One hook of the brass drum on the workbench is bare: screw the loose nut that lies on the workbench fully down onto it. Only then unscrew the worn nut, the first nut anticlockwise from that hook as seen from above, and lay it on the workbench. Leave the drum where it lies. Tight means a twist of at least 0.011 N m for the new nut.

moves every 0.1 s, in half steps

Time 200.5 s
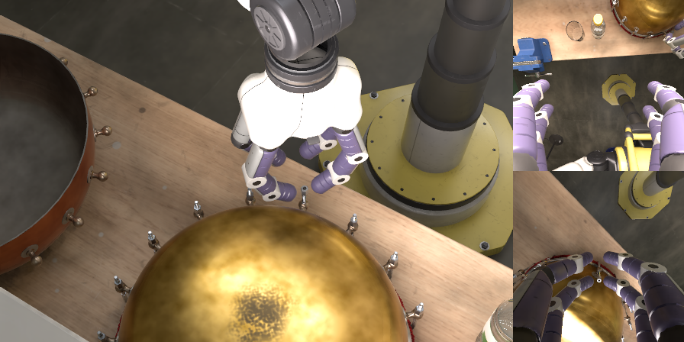C561 R512745389500600500598500521020t530477735i529523734m471523734r471476734e449659489 L608676372500600500419500558202t529617735i529383735m471383735r471617735e721627379

R518502501500566500500e517476497
R520502500500574500500e523470497
R518498496500572500500e523472497
R517500494500574500500e523476494
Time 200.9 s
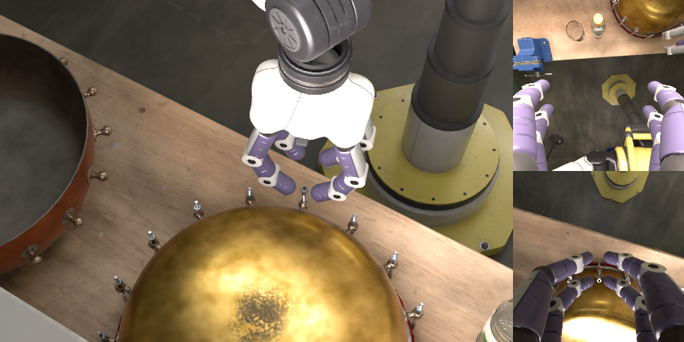C561 R516746389500600500595500469021t530477735i529523735m471523734r471477735e453654489 L608676373500600500419500558202t529617735i529383735m471383735r471617735e721627379

R517500491500572500500e523476494
R517502491499570499500e523478494
R511502491499554499500t500505500i500495500m500495500r500505500e517482497
R504500496499526499500
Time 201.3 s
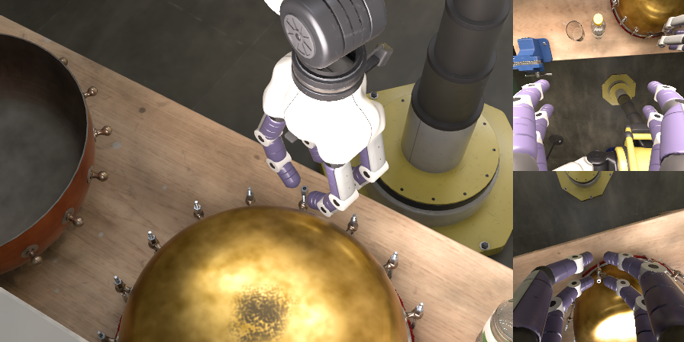C561 R519746387499600500567500426019t530478735i529522735m471522734r471477735e458649487 L608676372500600500419500558202t529617735i529383735m471383735r471617735e721627379

Rt500505500i500495500m500495500r500505500
Rt500505500i500495500m500495500r500505500
Rt500505500i500495500m500495500r500505500
Rt500505500i500495500m500495500r500505500
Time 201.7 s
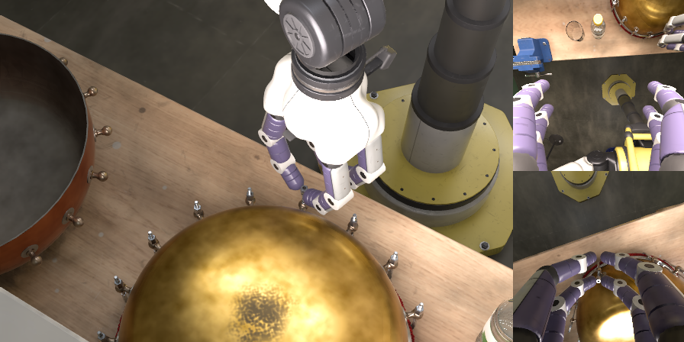C561 R519746387500600499566500424005t530485735i529516735m471517735r471483735e458649487 L608676372500600500419500559202t529617735i529383735m471383735r471617735e721627379

Rt500505500i500495500m500500499r500500499
Rt500505500i500495500m500501499r500500499
Rt500501499i500498499m500495498r500505498
Rt500504497i500492496m500489496r500512496
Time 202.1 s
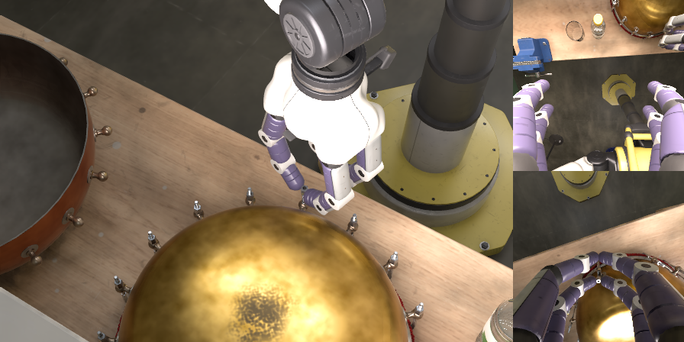C561 R519746387500600499566500425000t530489735i529512735m471517734r471483735e458649487 L608676372500600500419500558202t529617735i529383735m471383735r471617735e721627379

R497498503500484500500t500501499i500497498m500493499r500507499
R490498507500454500500
R486500509500434500500r500506498e477522506
R483500509500426500500t500501499e479522504
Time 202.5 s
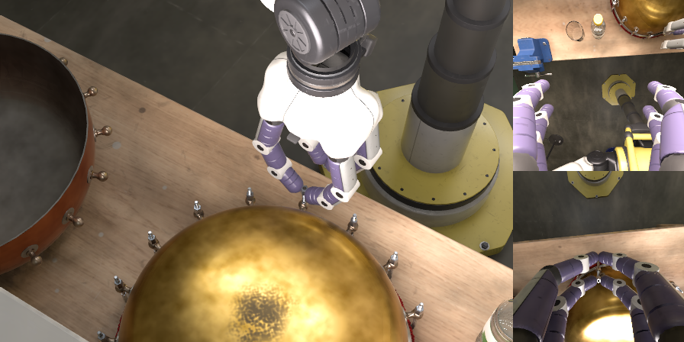C561 R517746388500600499585500447000t530489734i529512734m471516735r471484735e455652488 L608676372500600500419500558202t529617735i529383735m471383735r471617735e721627379

R485500507501426501500e480524503
R482500504501426501500e482526502
R480500503501428501500e483526500
R483500500500428500500e484526499
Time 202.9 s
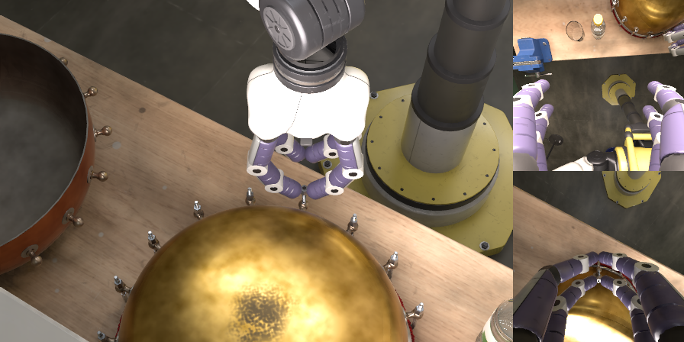C561 R513746389500600499600500501000t530488734i529511734m471516735r471484735e450658489 L608676372500600500419500558202t529617735i529383735m471383735r471617735e721627379

R486500497501446501500e490518499
R493498499501474501500e499506499
hold
R500498500
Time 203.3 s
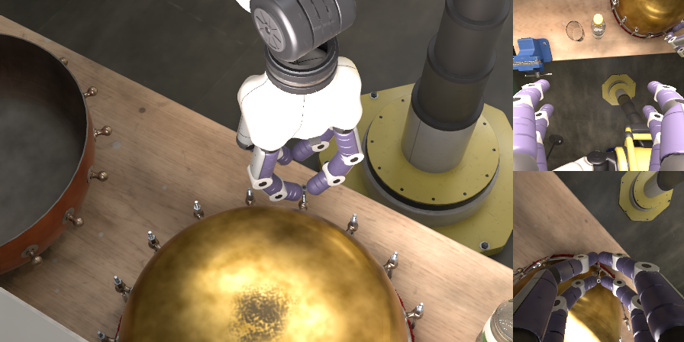C561 R512745389500600500596500527000t530488734i529511734m471516735r471484735e449660489 L608676372500600500419500558202t529617735i529383735m471383735r471617735e721627379

hold
R500500500500502500500
hold
Rt500501500i500499499m500495498r500504498
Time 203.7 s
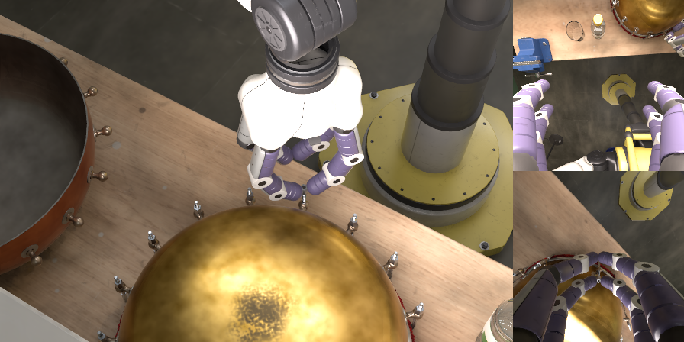C561 R512745389500600500597500526000t530488734i529511734m471516735r471484735e449660489 L608676373500600500419500559202t529617735i529383735m471383735r471617735e721627379

Rt500496500i500504500m500500498r500500499
Rt500490500i500510500m500505499r500495499
Rt500489501i500511501m500507500r500493500
Rm500507500r500493500
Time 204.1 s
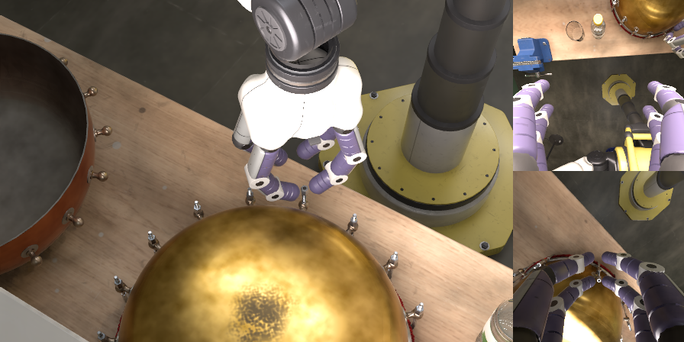C561 R512745389500600500597500526017t530478735i529521734m471521735r471479735e449660489 L608676372500600500419500559202t529617735i529383735m471383735r471617735e721627379

Rm500504500r500496500
Ri500501500m500501500r500499500
hold
R503500500500516500500
R510502501500546500500
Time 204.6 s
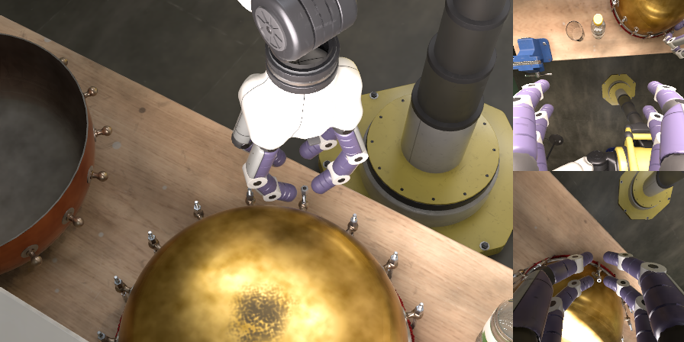C561 R512745389500600500598500521020t530477735i529523735m471523735r471477735e449660489 L608676372500600500419500558202t529617735i529383735m471383735r471617735e721627379

R518502501500568500500e516476498
R520500500500572500500e520470500
R520498497500572500500e521470498
R517502494500574500500e521476496
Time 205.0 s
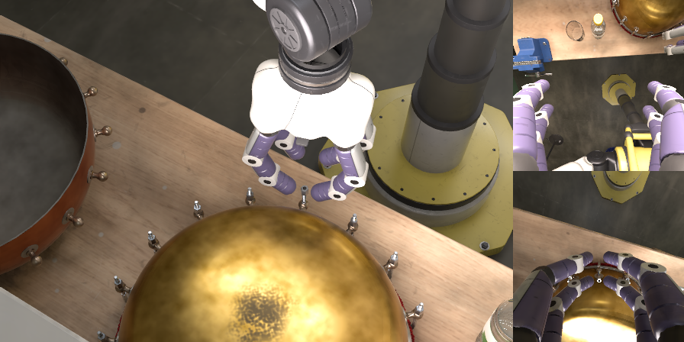C561 R516746389500600500595500469020t530477735i529523735m471523735r471477735e453654488 L608676373500600500419500558202t529617735i529383735m471383735r471617735e721627379

R515502490499574499500e521476496
R515502490499572499500e521478496
R511500491499554499500t500506500i500495500m500495500r500505500e518482496
R506498494499526499500
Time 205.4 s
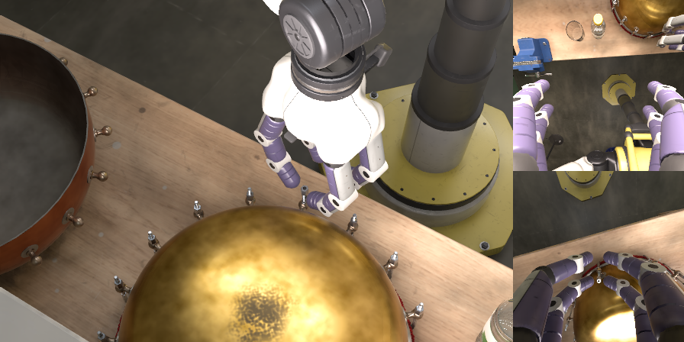C561 R519746387500600500567500426018t530478735i529522735m471522735r471477735e458649487 L608676372500600500419500558202t529617735i529383735m471383735r471617735e721627379

Rt500506500i500495500m500495500r500505500
Rt500506500i500495500m500495500r500505500
Rt500506500i500495500m500495500r500505500
R500500500500498500500t500506500i500495500m500495500r500505500
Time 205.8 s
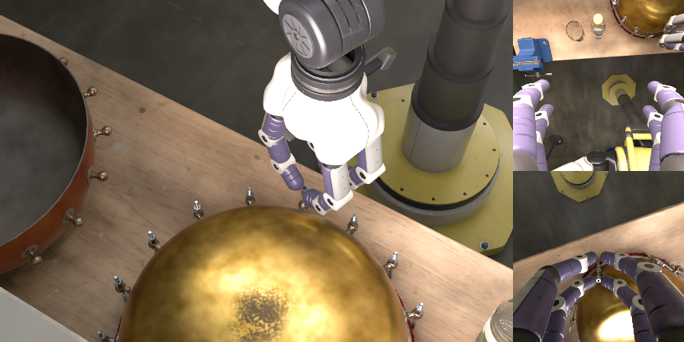C561 R519746387500600499565500424003t530487735i529516735m471517735r471483735e458649487 L608676372500600500419500559202t529617735i529383735m471383735r471617735e721627379

Rt500504500i500495500m500499500r500500499
Ri500495500m500500499r500500499
Rt500504498i500495498m500493497r500507497
hold
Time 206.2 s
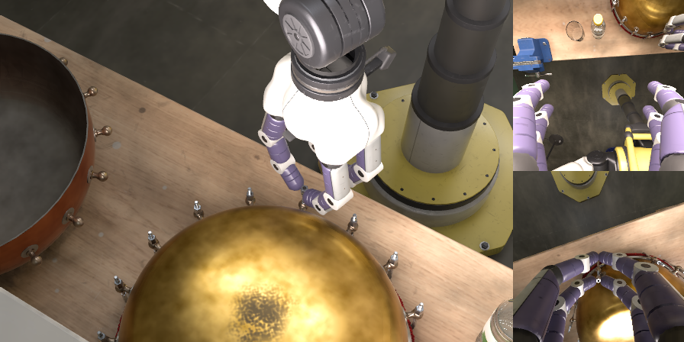C561 R519746387500600499566500424000t530490735i529512735m471516735r471483735e458649487 L608676372500600500419500558202t529617735i529383735m471383735r471617735e721627379

R497500503500484500500t500503498i500497498m500494498r500507498
R492500509500454500500i500497498
R486500511500432500500e477522506
R483500509500428500500e477522506
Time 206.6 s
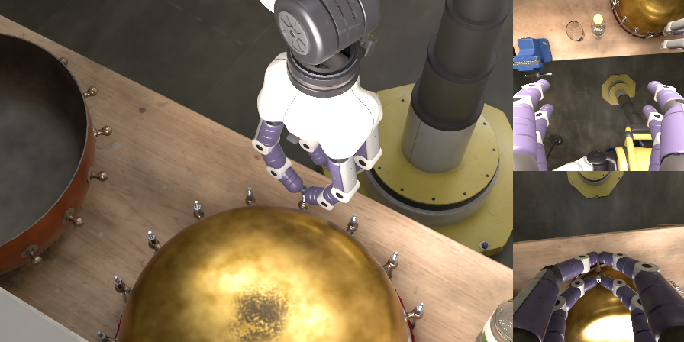C561 R517746388500600499585500447000t530490734i529512734m471516735r471484735e455652488 L608676372500600500419500558202t529617735i529383735m471383735r471617735e721627379

R485500507501426501500e480524503
R482500504501428501500t500502499i500497499m500494498e482524502
R482500502501428501500e483526500
R482500499500428500500e484526499
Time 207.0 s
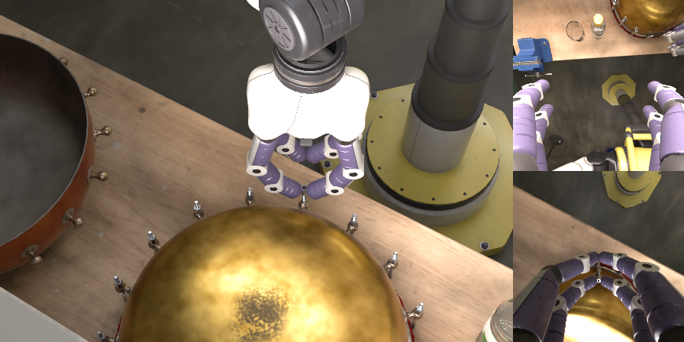C561 R513746389500600499600500501000t530490734i529513734m471516735r471484735e450658489 L608676372500600500419500558202t529617735i529383735m471383735r471617735e721627379

R486500500501446501500e490520499
R493496499501476501500e499506499
hold
hold
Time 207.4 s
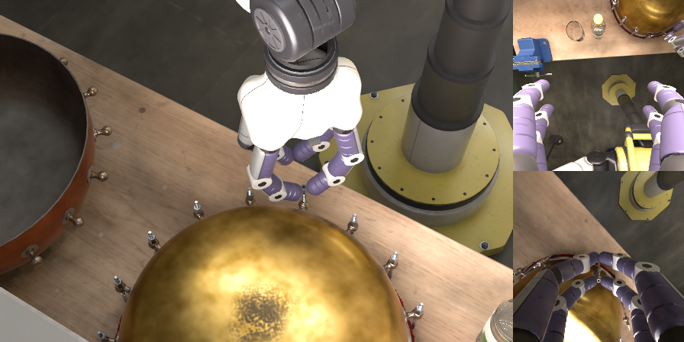C561 R512745389500600500596500526000t530490734i529513734m471516735r471484735e449660489 L608676372500600500419500559202t529617735i529383735m471383735r471617735e721627379

Ri500498499
R500500500500500500500
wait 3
Rt500500499i500498499m500495498r500505498
Rt500494500i500503500m500500499r500500499
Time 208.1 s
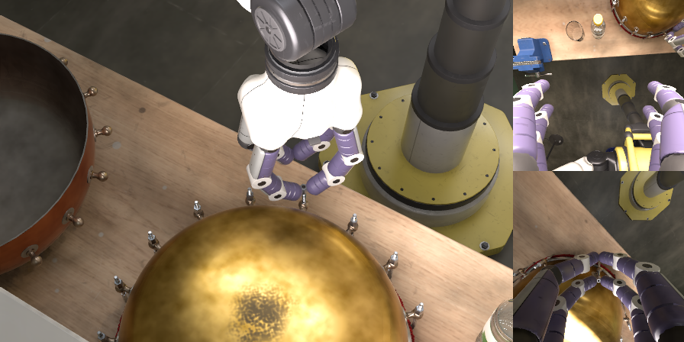C561 R512745389500600500597500526000t530490734i529513734m471516735r471484735e449660489 L608676372500600500419500558202t529617735i529383735m471383735r471617735e721627379

Rt500488500i500509500m500505499r500495499
Rt500488501i500511501m500507500r500493500
Ri500508500m500507500r500493500
Rt500498500i500503500m500504500r500496500
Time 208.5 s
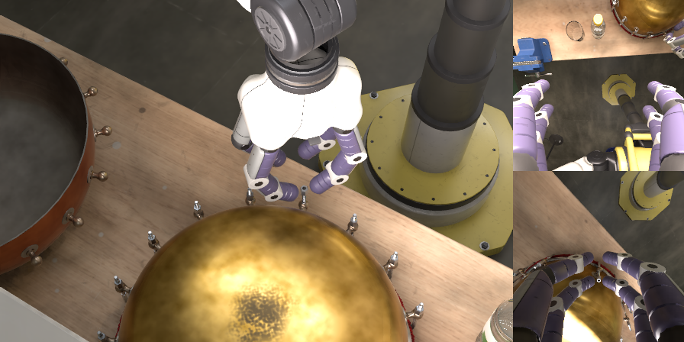C561 R512745389500600500597500526019t530477735i529522735m471522735r471478734e449660489 L608676372500600500419500558202t529617735i529383735m471383735r471617735e721627379

Rm500501500r500499500
hold
R504500501500516500500
R511502503500546500500e510482501
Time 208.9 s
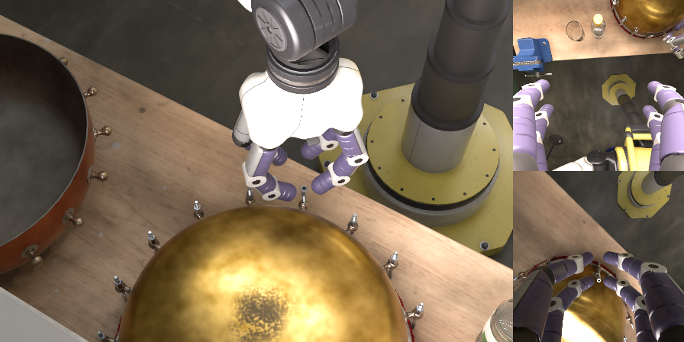C561 R512745389500600500599500517020t530477734i529523734m471523735r471477734e449660489 L608676372500600500419500558202t529617735i529383735m471383735r471617735e721627379

R517502500500568500500e517474500
R518500498500574500500e518474498
R518500496500572500500e520474497
R518502496500572500500e521476496
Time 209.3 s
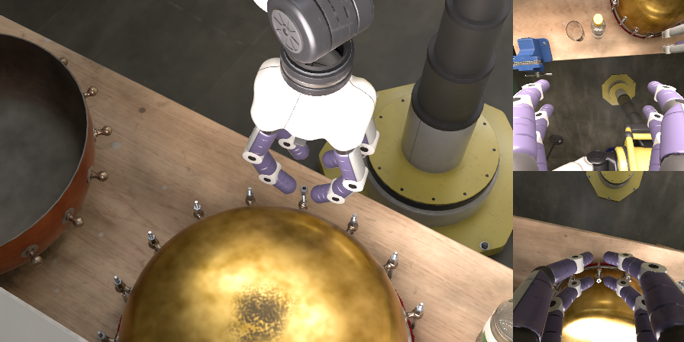C561 R516746389500600500592500461020t530477734i529523734m471523735r471477734e453654488 L608676373500600500419500558202t529617735i529383735m471383735r471617735e721627379

R517500491499570499500e521476496
R515500490499570499500e521478496
R510500490499556499500t500505500i500496500m500495500r500504500e516484496
Re507492499
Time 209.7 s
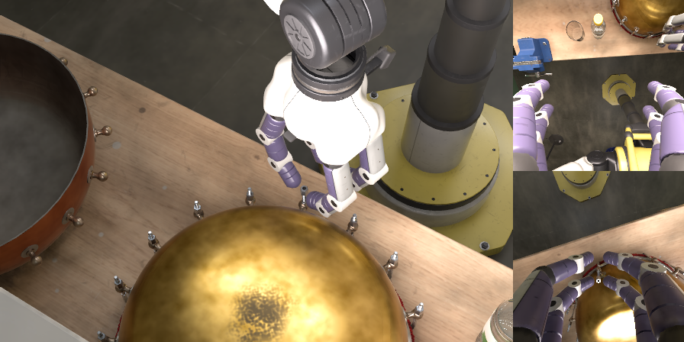C561 R519746387500600500565500424016t530480734i529521734m471521735r471479734e458649487 L608676372500600500419500558202t529617735i529383735m471383735r471617735e721627379

R500500500500504500500t500505500i500496500m500495500r500505500
Rt500505500i500496500m500495500r500505500
Ri500496500m500495500r500505500
Rt500505500i500496500m500495500r500505500
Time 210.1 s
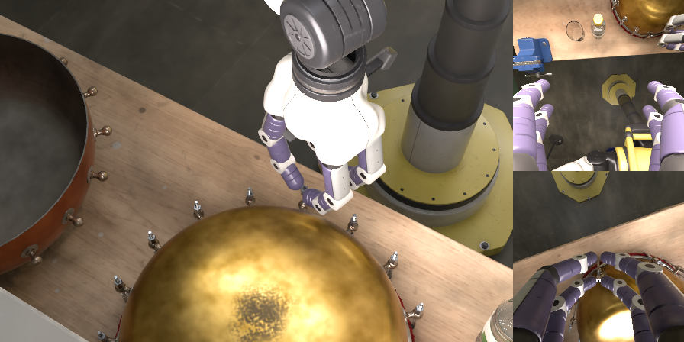C561 R519746387500600500565500424005t530486734i529516734m471516735r471483735e459649487 L608676372500600500419500558202t529617735i529383735m471383735r471617735e721627379

Rt500505500i500496500m500500499r500499500
Ri500496500m500500499r500499499
R500502500t500503500i500496500
Ri500495500
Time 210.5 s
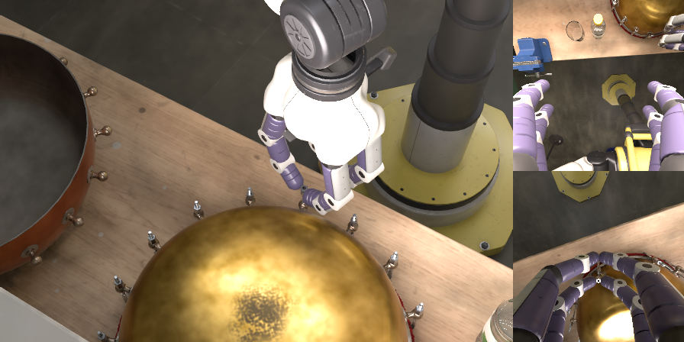C561 R519746387500600500565500424000t530490735i529513735m471517734r471482734e459649487 L608676372500600500419500558202t529617735i529383735m471383735r471617735e721627379

R497500503500482500500t500502499i500497499m500497499r500503499
R492500509500454500500t500503499i500497498m500496499r500505499
R486500511500434500500i500497498e473524507
R483500509500426500500t500503499i500496498m500496499e475526506
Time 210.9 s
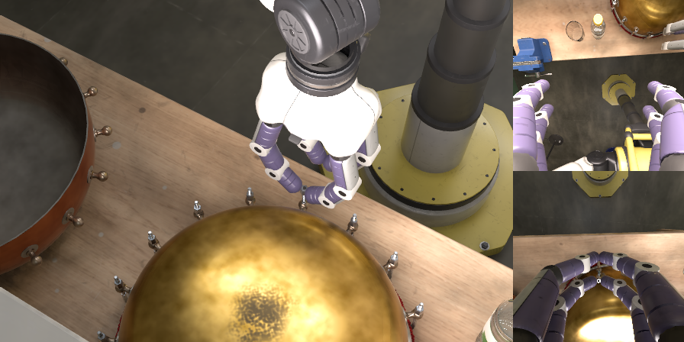C561 R517746388500600499589500454000t530491735i529513735m471516735r471484734e455652488 L608676372500600500419500559202t529617735i529383735m471383735r471617735e721627379

R483500506501426499500e479524504
R482502504503428500500e482526502
R482498502500428500500e482526502
R483500500500428500500e486524500
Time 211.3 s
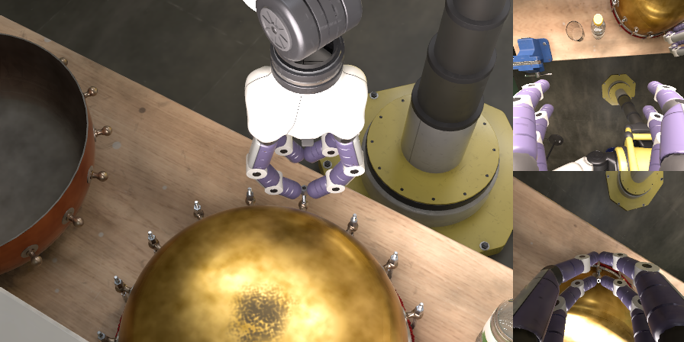C561 R513746389501600499600499508000t530491735i529513734m471516735r471484734e450658489 L608676372500600500419500558202t529617735i529383735m471383735r471617735e721627379

R486500500501444501500
R493498499501474501500
hold
R500498500
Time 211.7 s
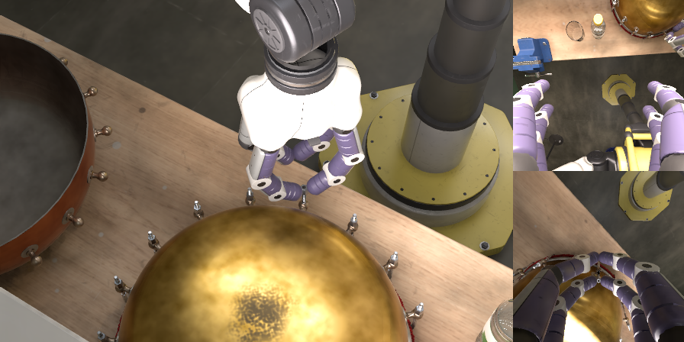C561 R512745389500600500596500526000t530491735i529513734m471516735r471484734e449660489 L608676373500600500419500558202t529617735i529383735m471383735r471617735e721627379

hold
Ri500497499
Rt500502499
hold
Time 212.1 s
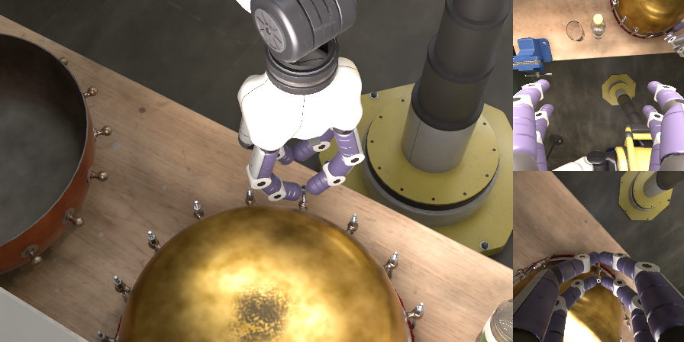C561 R512745389500600500597500526000t530491735i529513735m471516735r471484734e449660489 L608676372500600500419500559202t529617735i529383735m471383735r471617735e721627379

hold
hold
Rt500498499i500500499m500498499r500501499
Rt500491500i500506500m500503500r500497500
Rt500487500i500510500m500506500r500494500
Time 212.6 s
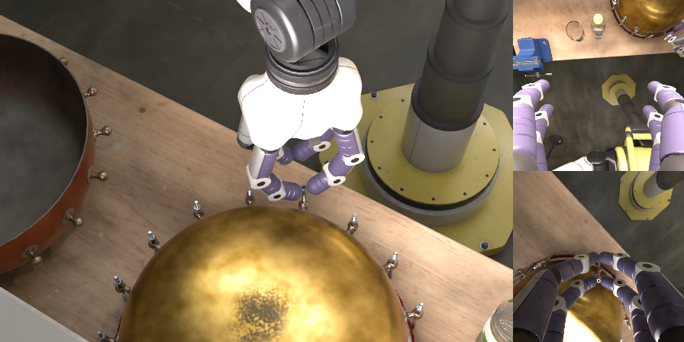C561 R512745389500600500597500526001t530488734i529514734m471517735r471483734e449660489 L608676372500600500419500559202t529617735i529383735m471383735r471617735e721627379

Ri500510501m500506500r500494501
Rt500494500
Rt500499500i500502500r500498500
hold
R500500500500502500500
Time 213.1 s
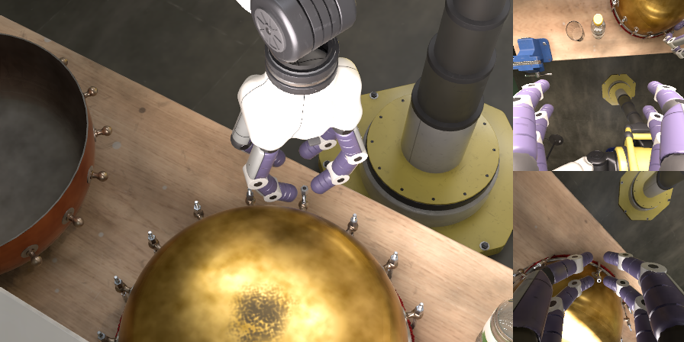C561 R512745389500600500597500526020t530477734i529523735m471523735r471477735e449660489 L608676372500600500419500559202t529617735i529383735m471383735r471617735e721627379

R507500501500528500500
R516500501500556500500e511480500
R520500500500572500500e517472500
R520500497500574500500e518472498
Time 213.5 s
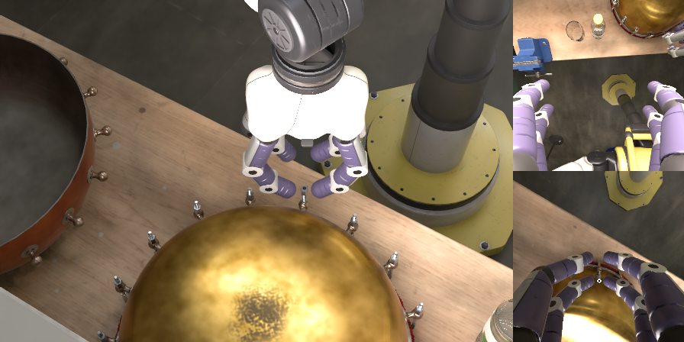C561 R514745389500600500600500491020t530477734i529523735m471523735r471477734e451657489 L608676372500600500419500558202t529617735i529383735m471383735r471617735e721627379

R518502496500574500500e520476497
R517502494499574499500e520476497
R514500491499572499500e521476496
R514500489499568499500t500504500i500495500m500495500r500505500e523478494
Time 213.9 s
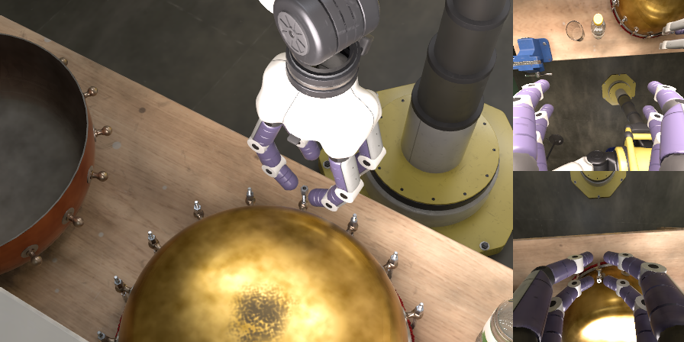C561 R518746388500600500579500439020t530477734i529523735m471523735r471477734e456651488 L608676372500600500419500558202t529617735i529383735m471383735r471617735e721627379

R508500491500544500500
Rt500505500i500495500m500495500r500505500
Rt500504500i500495500m500494500r500505500
R499502501499498499500t500504500i500495500m500495500r500505500
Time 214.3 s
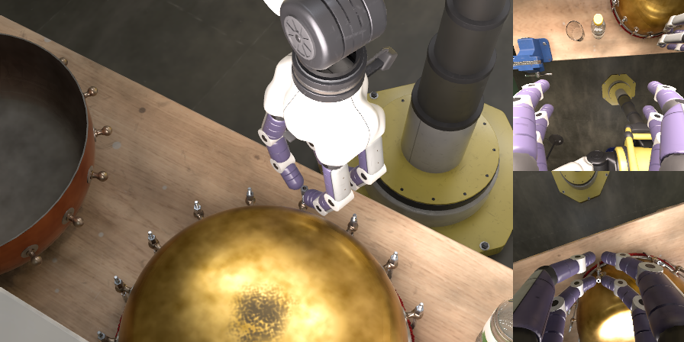C561 R519746387500600500565500424009t530483734i529518735m471517735r471483735e458649487 L608676373500600500419500558202t529617735i529383735m471383735r471617735e721627379

Rt500504500i500495500m500494500r500505500
Rt500504500i500495500m500500499r500500499
Rt500504500i500495500m500500499r500499499
Rt500504500i500496500
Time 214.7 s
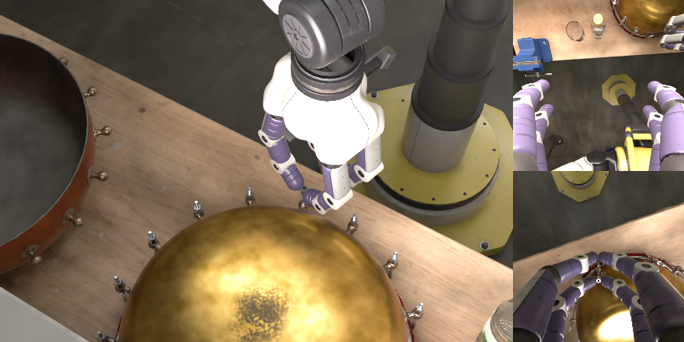C561 R519746387500600500566500424000t530488734i529512735m471517735r471483735e458649487 L608676372500600500419500559202t529617735i529383735m471383735r471617735e721627379

R500500500t500502499i500496498m500492498r500507498
R500500500500496500500t500502498i500495497m500490497r500509498
R496500504500472500500t500501499i500497498m500493498r500507499
R489500509500444500500t500501499r500506498e480518506
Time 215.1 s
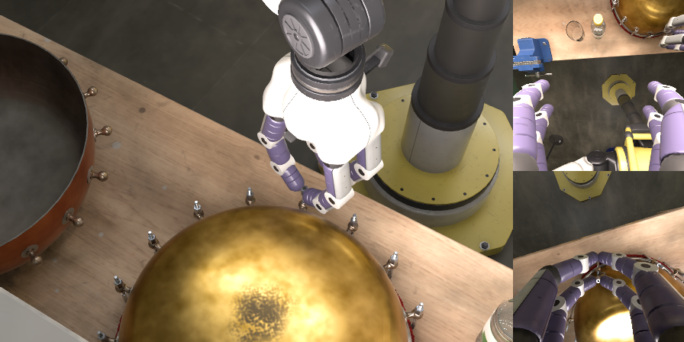C561 R519746387500600500572500430000t530488734i529511734m471515735r471484735e457651487 L608676372500600500419500558202t529617735i529383735m471383735r471617735e721627379

R483500511500430500500e476522507
R482500510500426500500e476524504
R483500506501426501500e479528502
R480500503501426501500e482526502
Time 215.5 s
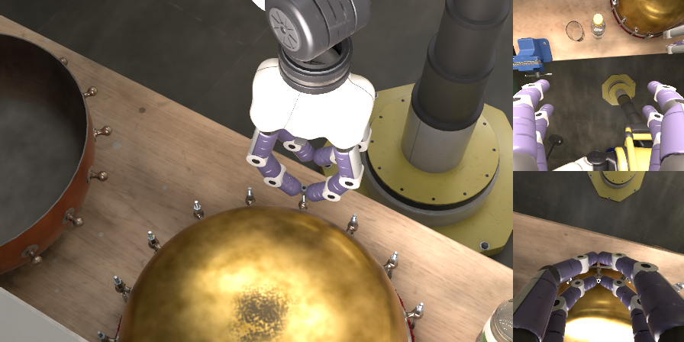C561 R515746389500600499598500478000t530488734i529511734m471515735r471484735e452656489 L608676372500600500419500558202t529617735i529383735m471383735r471617735e721627379

R482500502501428501500e484524502
R482500499501432501500e489520500
R489498497500456500500
R496498499500484500500
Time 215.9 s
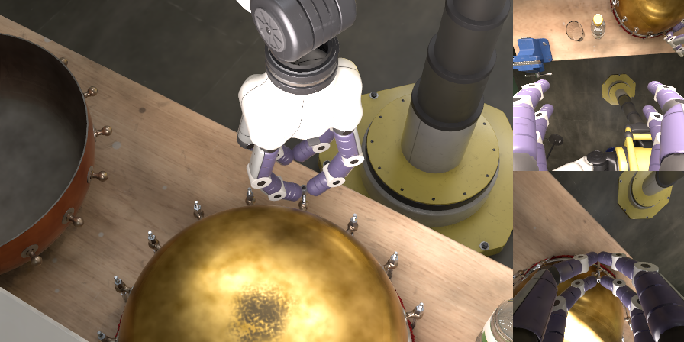C561 R512746389501600500597499525000t530488734i529511734m471516735r471484735e448660489 L608676372500600500419500559202t529617735i529383735m471383735r471617735e721627379

hold
R500498500
hold
hold
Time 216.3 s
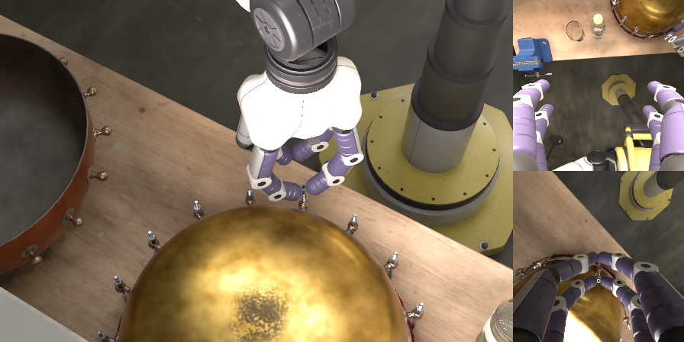C561 R512745389500600500597500526000t530488734i529511734m471515735r471484735e449660489 L608676372500600500419500558202t529617735i529383735m471383735r471617735e721627379

hold
Rt500499500i500501499m500496498r500503499
Rt500494500i500507500m500502499r500498499
Rt500490501i500511501m500507500r500494500
Rt500491501i500511501m500508500r500494500
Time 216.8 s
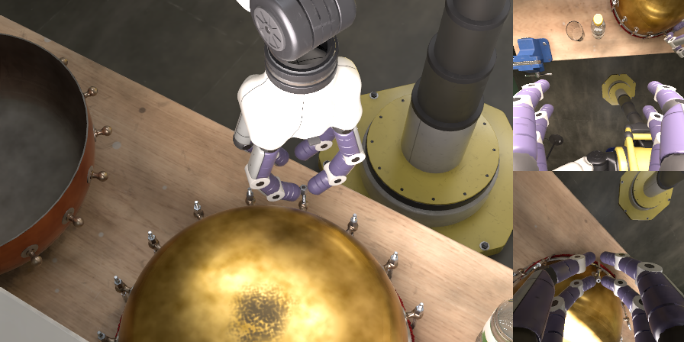C561 R512745389500600500597500526013t530480734i529518735m471519735r471480734e449660489 L608676372500600500419500558202t529617735i529383735m471383735r471617735e721627379

Rr500495500
Ri500503500m500502500
hold
R500500500500504500500
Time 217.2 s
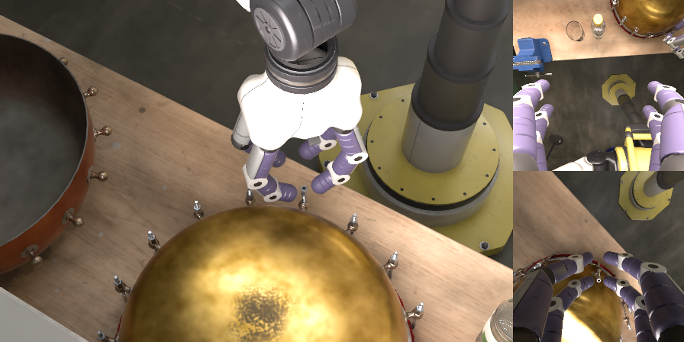C561 R512745389500600500597500526020t530477735i529523735m471523735r471477734e449660489 L608676372500600500419500558202t529617735i529383735m471383735r471617735e721627379

R507500501500528500500
R514500503500556500500e513480498
R518502501500570500500e518472498
R520502497500572500500e520474497
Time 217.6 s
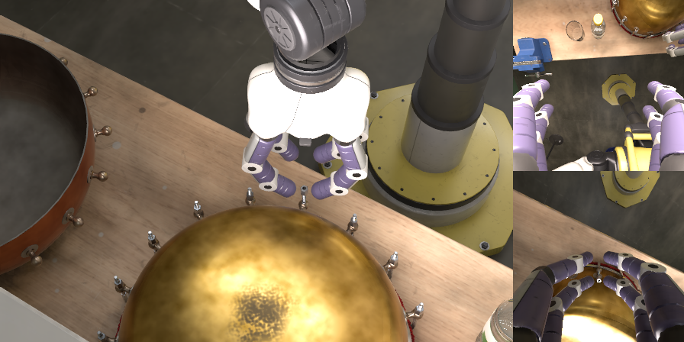C561 R515746389500600500599500484020t530477735i529523735m471523735r471477734e451657489 L608676373500600500419500558202t529617735i529383735m471383735r471617735e721627379

R518500496500574500500e523476494
R518500493500574500500e521476496
R515500490500572500500e523476494
R514502489499568499500t500506500i500495500m500495500r500504500e521478496
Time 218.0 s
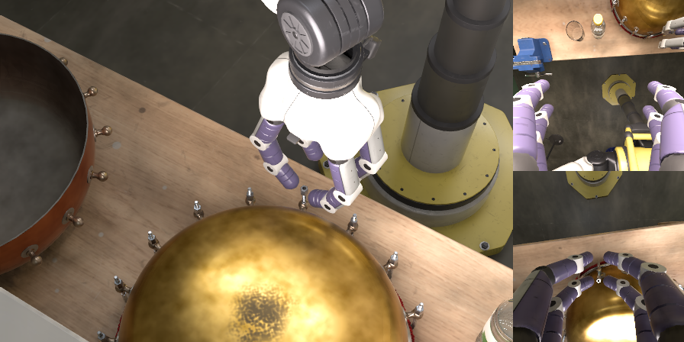C561 R518746387499600500575501433020t530477735i529523735m471523735r471477734e456651487 L608676373500600500419500559202t529617735i529383735m471383735r471617735e721627379

R507502493499542499500e511488500
R501500499499514499500t500506500i500495500m500494500r500504500e501496501
Rt500506500i500494500m500494500r500505500
Rt500506500i500495500m500494500
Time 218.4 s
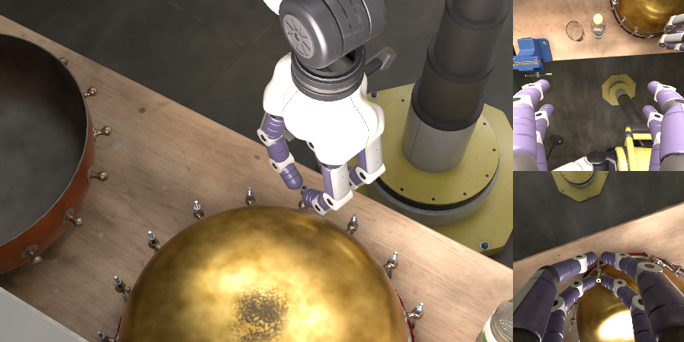C561 R519746387500600499565500424005t530486735i529516735m471516735r471482734e458649487 L608676373500600500419500559202t529617735i529383735m471383735r471617735e721627379

Rt500506500i500494500m500499500r500505500
R500500500t500504500i500494500r500499500
Rt500501499i500498499m500496498r500502499
R500500500501498499500t500505497i500493496m500489496r500508497
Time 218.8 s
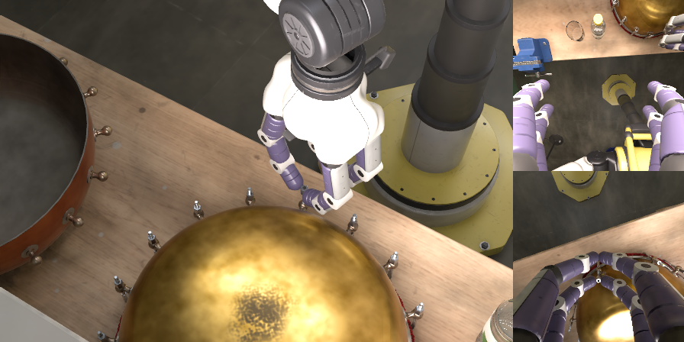C561 R519746387500600499566500425000t530489735i529512735m471516735r471483735e458649487 L608676373500600500419500558202t529617735i529383735m471383735r471617735e721627379

R496500504501472499500t500503498i500497498m500493498r500505498
R489500509500444500500e480518506
R483500511500428500500e476522507
R483500509500426500500e477524506
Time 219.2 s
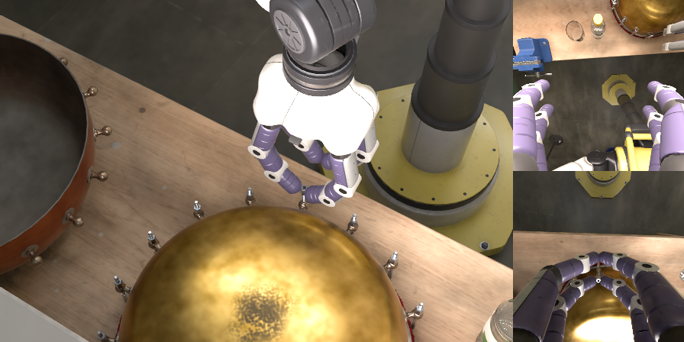C561 R516746388501600499591499459000t530490734i529512734m471515735r471483734e454653488 L608676373500600500419500559202t529617735i529383735m471383735r471617735e721627379

R483500506501428501500e480526503
R480500503500430503500e482526502
R482500502501428501500e484524502
R480500500501430501500e487522499
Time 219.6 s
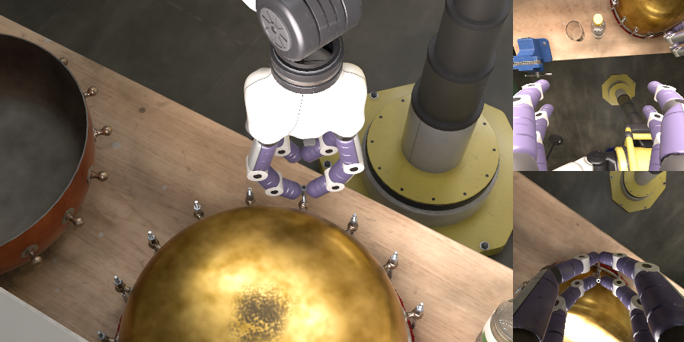C561 R513746389500600500599500513000t530490734i529512734m471515735r471483734e450659489 L608676373500600500419500558202t529617735i529383735m471383735r471617735e721627379

R487498499500456500500t500501500e493512499
R494498500t500501500
Rt500502499i500498499
R499498499500502503500t500502499
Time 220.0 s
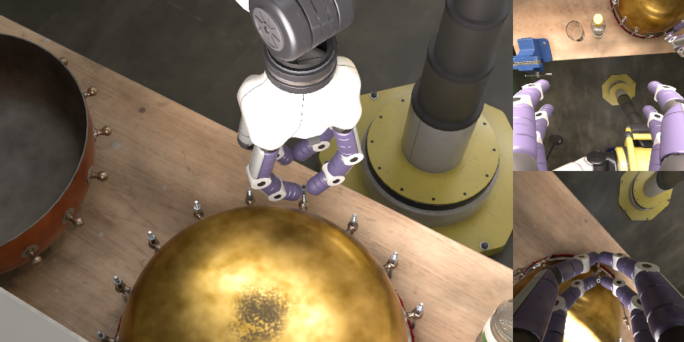C561 R512745389501600500596500527000t530490734i529512734m471515735r471483734e448661489 L608676372500600500419500558202t529617735i529383735m471383735r471617735e721627379

R499498499
hold
Rt500502499i500497499
Rt500499499i500500499m500497498r500502499
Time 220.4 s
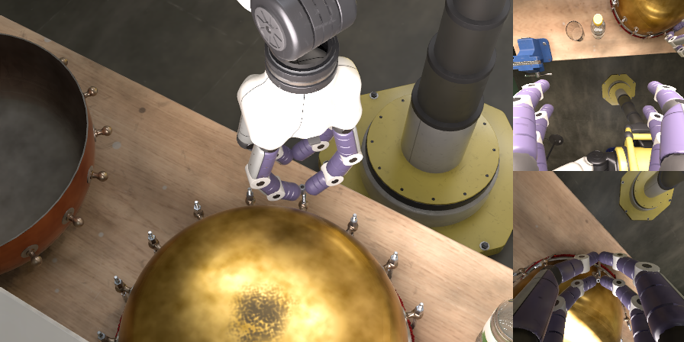C561 R511745389500600500597500526000t530490734i529513734m471515735r471483734e449660489 L608676373500600500419500559202t529617735i529383735m471383735r471617735e721627379

Rt500493500i500505500m500503499r500498500
R500500500t500488500i500510500m500507499r500495500
Rt500489501m500508500r500494500
hold
